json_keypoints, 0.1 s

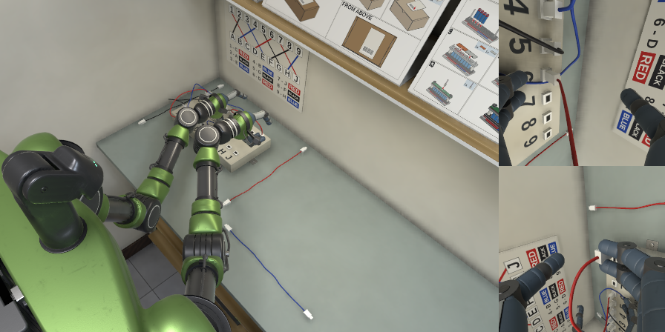R 712 288 203, 76 -2 -65, -65 1 -76, 37, tips 0 -28 146, 12 26 147, -12 26 146. L 772 492 116, 79 1 -62, 62 2 79, 101, tips 0 52 146, 12 -65 145, -12 -69 143. Base. Camera 5 -455 1218, 43 49 -76, 75 -66 0
{"right": {"points": [620.9, 291.0, 280.5, 730.9, 288.2, 224.7, 694.1, 288.6, 181.3], "thumb": [0.0, -27.9, 145.7], "index": [11.5, 26.1, 146.6], "middle": [-11.5, 26.2, 146.3]}, "left": {"points": [677.9, 490.3, 190.1, 809.8, 493.1, 163.7, 734.9, 490.6, 68.3], "thumb": [0.0, 51.9, 145.8], "index": [11.5, -64.5, 144.9], "middle": [-11.5, -68.5, 143.4]}, "base": [0.0, 0.0, 0.000]}

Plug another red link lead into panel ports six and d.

{"right": {"points": [620.7, 290.7, 280.5, 730.6, 287.8, 224.6, 694.0, 288.2, 181.5], "thumb": [0.0, -27.7, 145.7], "index": [11.5, 25.6, 146.4], "middle": [-11.5, 26.1, 147.1]}, "left": {"points": [677.7, 489.9, 210.4, 806.8, 492.6, 180.6, 737.5, 490.4, 92.2], "thumb": [0.0, 52.3, 146.0], "index": [11.5, -52.5, 146.9], "middle": [-11.5, -56.5, 146.4]}, "base": [0.1, 0.0, 0.000]}
